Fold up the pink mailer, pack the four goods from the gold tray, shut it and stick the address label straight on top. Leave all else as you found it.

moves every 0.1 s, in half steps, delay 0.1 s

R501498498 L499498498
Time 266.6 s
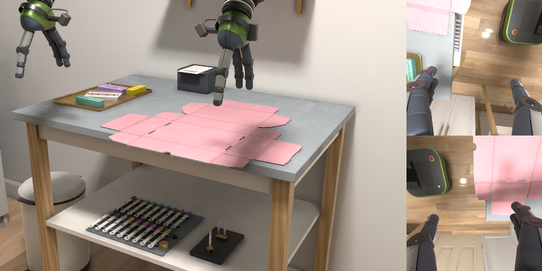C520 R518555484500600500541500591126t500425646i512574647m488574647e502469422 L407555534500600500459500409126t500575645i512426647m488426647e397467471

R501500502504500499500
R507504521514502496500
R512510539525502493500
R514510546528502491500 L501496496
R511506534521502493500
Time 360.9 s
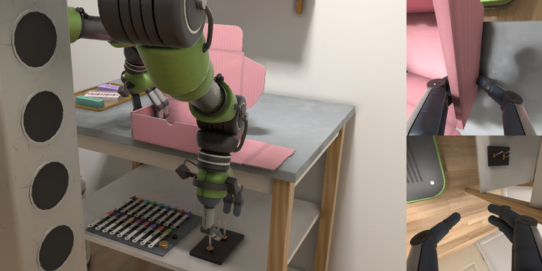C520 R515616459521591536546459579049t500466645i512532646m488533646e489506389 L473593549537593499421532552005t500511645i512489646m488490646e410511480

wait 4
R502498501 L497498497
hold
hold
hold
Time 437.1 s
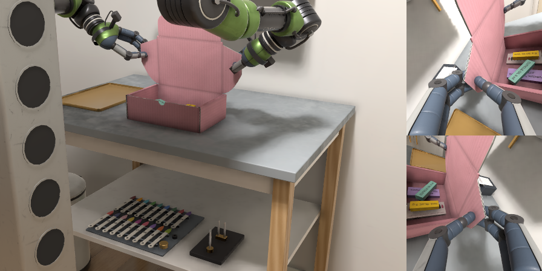C520 R527557566463543582564448556000t500494644i512514646m488507646e498510469 L459557603588544516489552415000t500508644i512489647m488494646e392510526

R475500470499518512500 L492500464489484495500
R467502470497536526500 L493502458478466489500
R460500474493558540500t500511495m500487494 L500502456463442483500
R454500480490576549500 L506502452453426482500
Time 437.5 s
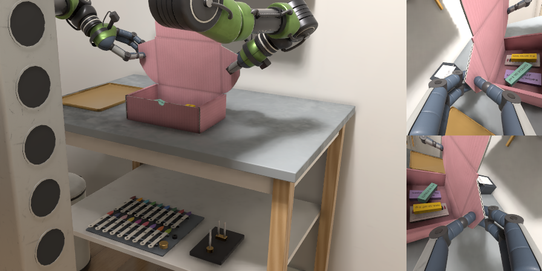C520 R524557562468543584571452552000t500495643i512513645m488508647e494511464 L458557599588543520496548412000t500507644i512490646m488493646e390511520

R448500485487586552500t500509496m500485492 L514500450449414483500t500490496i500514494m500513494
R446498493485592552500 L521500450448408485500
R446498499482590547500 L527498451451408488500
R447496503482586541500 L527498456457412492500
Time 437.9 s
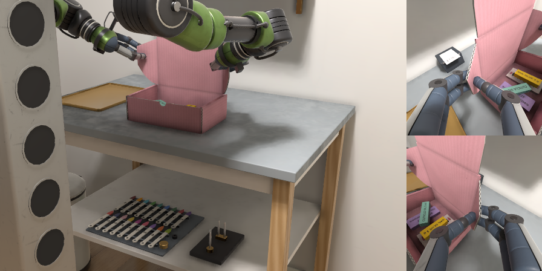C520 R518558560495544590596476517000t500496643i512513646m488508646e480511451 L459558593577545545538524411000t500506643i512491646m488492646e386511502

R452496507484576533500 L530496461464424496500
R455496510486562525500 L530498467471438498500
R460500507491546518500 L527500472480454498500i500511496m500515493
R463506504495530511500 L522504473488470497500
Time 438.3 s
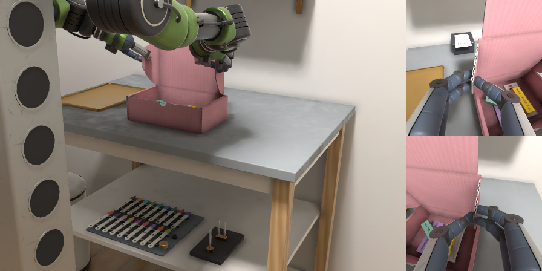C520 R511557561524554581597495475000t500495644i512512645m488508646e475509437 L463558587554555564574506433000t500507644i512492646m488492646e377509491

R465516490513516499500 L509516467507484490500
R465528475528508489500 L497528460526492481500
R468540466541502481500 L488540457540498476500
R473548463544500477500 L481546459545500475500
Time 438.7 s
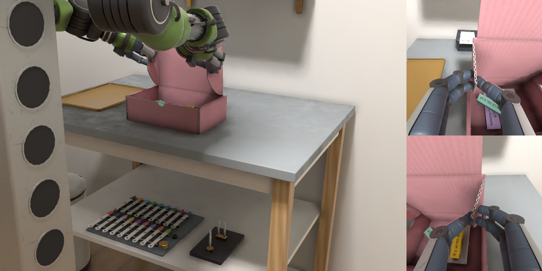C520 R507559560533552579593498462000t500494644i512514645m488508646e476508431 L465559583548552571582502443000t500507644i512491646m488493646e372508489

R479552465545498475500 L480550467544500477500i500512495m500512494
R484558468543498475500 L481556472544500477500
R487560473543500475500 L481558478544500477500
R492564477545500474500 L482562482547500476500
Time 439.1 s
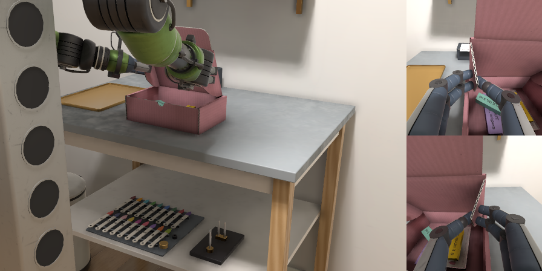C520 R503565554538526589592496462000t500494644i512515645m488508646e476507427 L463565577553527580583504444000t500508645i512491646m488494646e368507487

R495564480547502474500 L483562487549498475500
R501548484537502480500 L486546492539498480500
hold
hold
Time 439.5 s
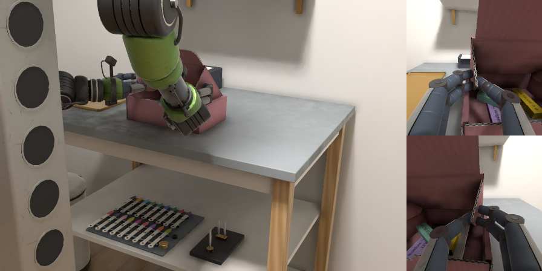C520 R502574551540499592591494460000t500494644i512513645m488508646e479510437 L460574575555499584584506445000t500508645i512491646m488494646e375510495

R501504498503500497500
hold
hold
hold
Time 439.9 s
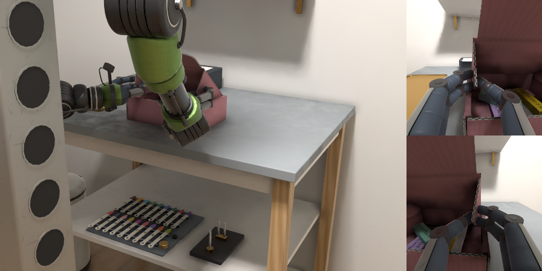C520 R502575550541494591591493459000t500494644i512513645m488508646e480510440 L459575575554494584584507446000t500508645i512492646m488494646e377510497

hold
Rt500506497i500496499m500492497 Lt500482490i500516493m500516491
Rt500501500i500499500m500499500 Lt500477487i500519491m500520489
Rt500499500i500501500m500501500 Lt500477486i500520490m500520488
Rt500497500i500503500m500502500
Rt500496500i500504500m500503500
Rt500490500i500508500m500507499
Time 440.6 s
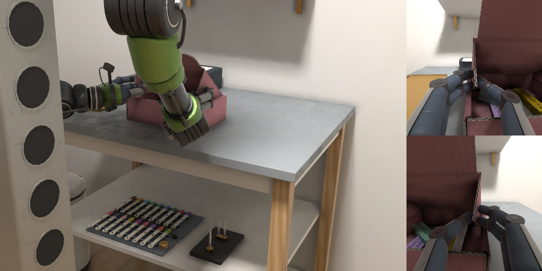C520 R502575550540494591591492459004t500492645i512515646m488511647e480510440 L459575575554494584584507446000t500507644i512492646m488494645e377510497

Rt500488501i500510501m500511500
Rt500489501m500511500
Ri500503501m500509500
Ri500498500
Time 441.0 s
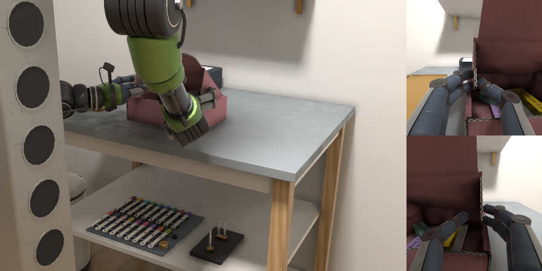C520 R502575550540494591591492459026t500480645i512524646m488522647e480510440 L459575575554494584584507446000t500507644i512492646m488494645e377510497

R497500495i500496500m500500499
R492500483m500497500
R484502462i500496500
R472502438m500497501
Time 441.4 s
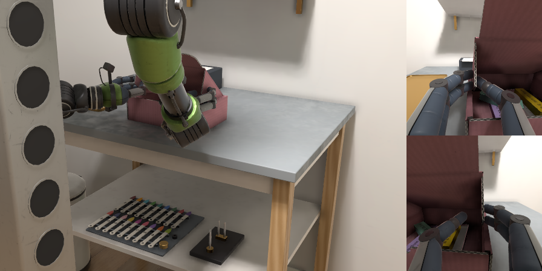C520 R502575549540494591591492459028t500478646i512524647m488523646e480510440 L459575575554494584584508446000t500507644i512492646m488494645e377510497

R459496434500494500500i500496499
R446480457501484502500i500496499
R431460488503470505500i500496499
R413440512502454509500i500499500
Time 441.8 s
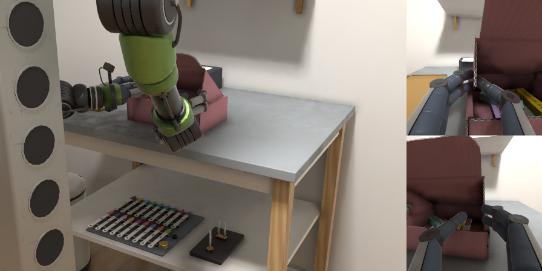C520 R495574541536494593593493463025t500478646i512520646m488521647e479508432 L459575575554494584584508446000t500507644i512492645m488494645e377510497

R396428520497442510500i500501500
R383422524490432512500
R379422521482428513500
R382428520473428513500i500501500
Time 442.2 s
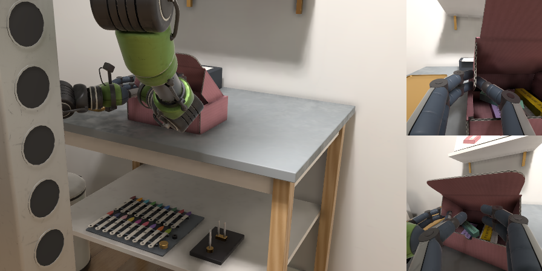C520 R478563544507497600600499493025t500478646i512520646m488521647e478506426 L459575575554494584584508446000t500507644i512492645m488494645e377510497

R391436516465430506500 Li500519491m500522488
R403442511455430497500
R421446508450434479500
R448452506451442454500
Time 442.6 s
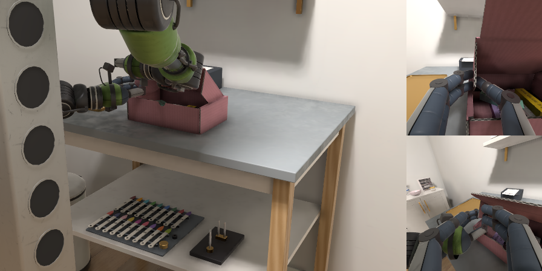C520 R460553546469516594595505531026t500478646i512521646m488521647e478506424 L459575575554494584584508446000t500507644i512492646m488494645e377510497

R479456507455454431500
R512454510464466415500
R541450516468480408500
R562448522472492404500
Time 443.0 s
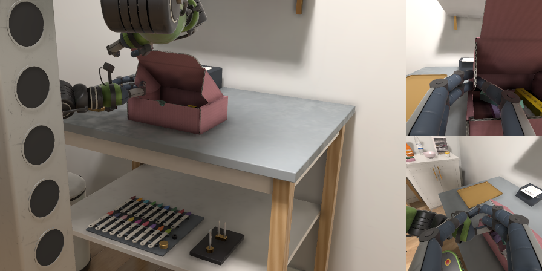C520 R455546547459550576582483555026t500478646i512521646m488521647e481507428 L459575575554494584584508446000t500507644i512492646m488494645e377510497

R578450531471506406500
R591460537472520411500
R598472541473530419500
R602488542479534427500
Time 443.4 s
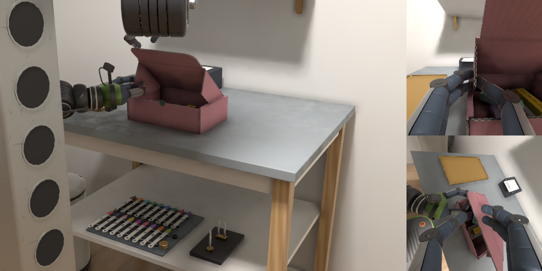C520 R468540552492574567567454558026t500478646i512521646m488521647e485510439 L459575575554494584584508446000t500507644i512492646m488494645e377510497

R583504528486530442500
R544528500492520462500
R507544475
R489552466
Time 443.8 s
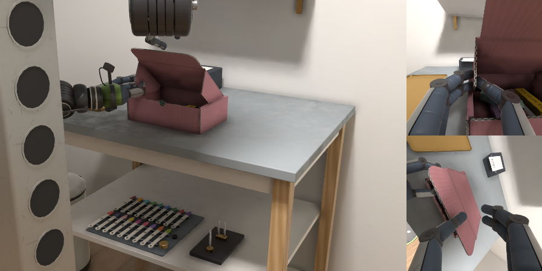C520 R481541555525576560559439553026t500478646i512521646m488521647e485511449 L459575575554494584584508446000t500507644i512493646m488494645e377510497

R486552471498500499500
R491552481495500503500
R498552493494498507500t500497500
R503550503491498510500t500496501
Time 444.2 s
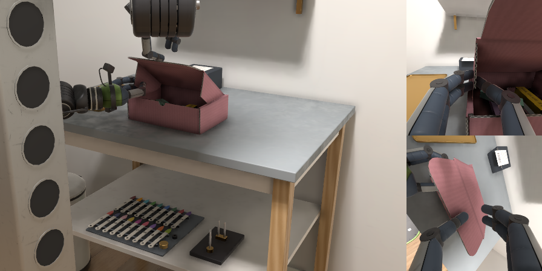C520 R479549551526577558559439553022t500482645i512521646m488521647e486511444 L459575574554494584584508446000t500507644i512493645m488494646e377510497

R509544513488500513500t500494502 Li500517492m500522487
R514534523487500515500t500493502
R517528528490500514500t500492502
R515526527t500492502
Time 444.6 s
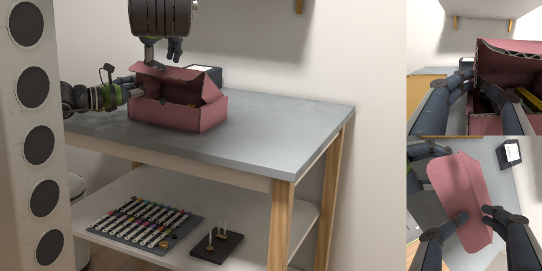C520 R480555553521582553563447557023t500480644i512521646m488521647e486511447 L459575575554494584584508446000t500507644i512493645m488494646e377510498

R511526520t500493502
R508524515499500502500
R505522512 L499498496500500500500
R505518510m500498499
